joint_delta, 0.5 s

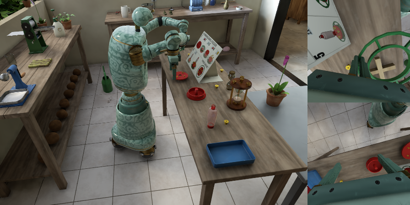R joints 115 -13 63 121 11 138 12, 307 -454 242, 0 0 -100, 0 100 0, 110. L joints 113 50 -94 107 -119 112 -100, 500 238 111, 0 1 -100, -86 50 0, 6. Torso joints 234. Base. Camera 141 -1581 845, 3 81 -58, 100 -7 -5

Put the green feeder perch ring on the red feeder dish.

L503474508492503509531497
